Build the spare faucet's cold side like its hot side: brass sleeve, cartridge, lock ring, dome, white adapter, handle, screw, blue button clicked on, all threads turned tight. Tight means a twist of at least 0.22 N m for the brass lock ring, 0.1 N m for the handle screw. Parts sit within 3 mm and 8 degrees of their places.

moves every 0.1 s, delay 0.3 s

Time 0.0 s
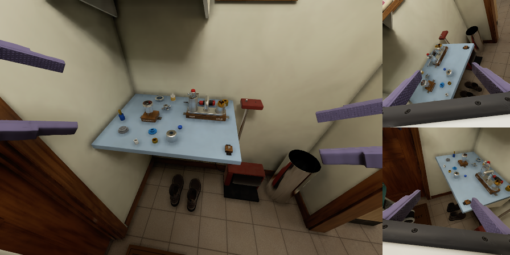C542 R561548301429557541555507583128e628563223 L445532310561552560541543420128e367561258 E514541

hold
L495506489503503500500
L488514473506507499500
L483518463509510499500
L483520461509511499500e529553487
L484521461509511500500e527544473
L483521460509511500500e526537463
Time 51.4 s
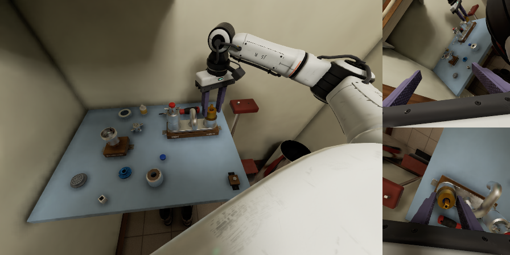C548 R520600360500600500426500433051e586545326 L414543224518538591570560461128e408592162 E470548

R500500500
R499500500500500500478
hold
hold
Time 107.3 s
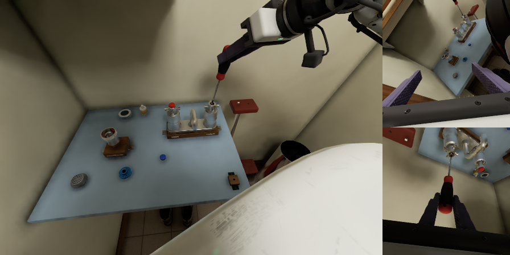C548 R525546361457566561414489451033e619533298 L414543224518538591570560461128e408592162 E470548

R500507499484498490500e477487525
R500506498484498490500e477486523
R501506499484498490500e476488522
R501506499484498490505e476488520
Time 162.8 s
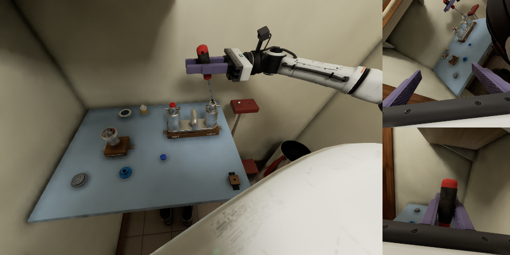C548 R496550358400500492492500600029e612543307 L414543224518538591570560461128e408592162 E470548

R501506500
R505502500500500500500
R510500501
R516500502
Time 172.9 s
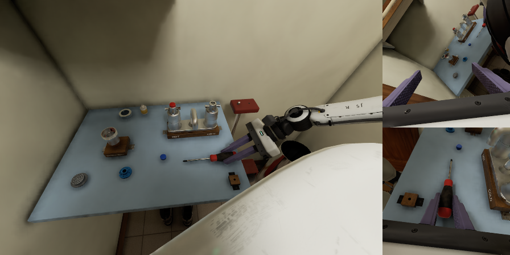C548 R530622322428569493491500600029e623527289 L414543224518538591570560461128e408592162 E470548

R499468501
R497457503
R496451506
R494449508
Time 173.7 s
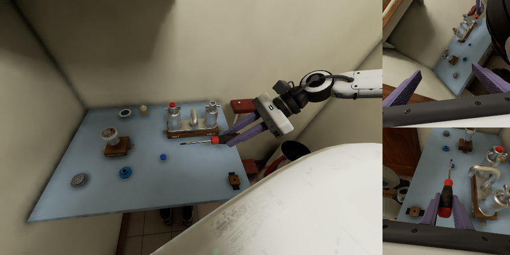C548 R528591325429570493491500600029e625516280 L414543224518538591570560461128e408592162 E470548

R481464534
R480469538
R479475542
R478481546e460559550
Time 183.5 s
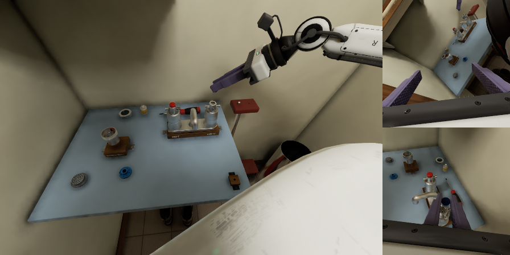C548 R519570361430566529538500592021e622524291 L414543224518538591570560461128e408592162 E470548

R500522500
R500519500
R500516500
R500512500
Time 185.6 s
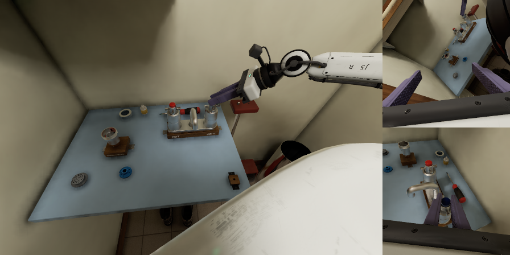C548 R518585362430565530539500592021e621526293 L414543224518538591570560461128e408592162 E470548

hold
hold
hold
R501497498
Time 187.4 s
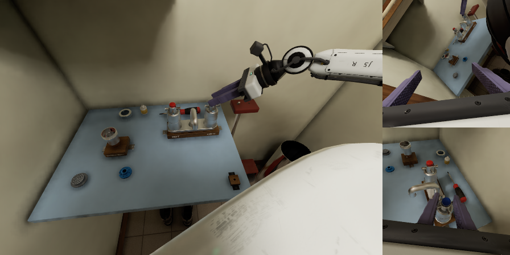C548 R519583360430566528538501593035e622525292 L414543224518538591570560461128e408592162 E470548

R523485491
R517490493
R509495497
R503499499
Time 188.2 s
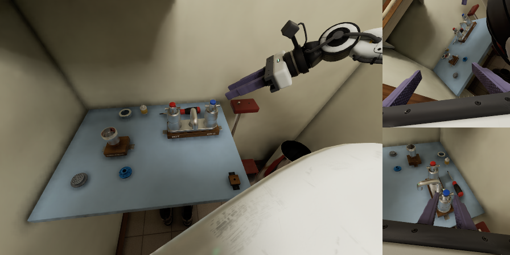C548 R532572355430566528538501593035e625515278 L414542224518538591570560461128e407592162 E470548

hold
hold
hold
hold
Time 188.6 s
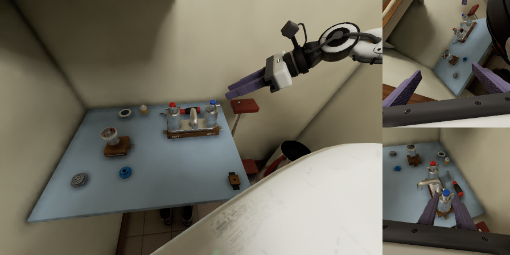C548 R532572355430566528538501593035e625515278 L414542224518538591570560461128e407592162 E470548

hold
hold
hold
hold
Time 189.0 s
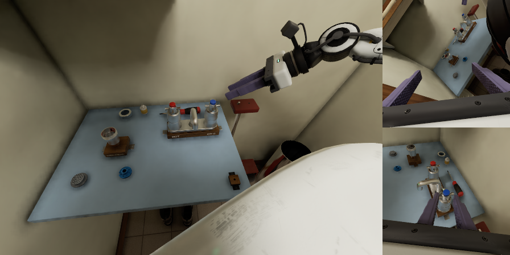C548 R532572355430566528538500593035e625515278 L414542224518538591570560461128e407592162 E470548

done
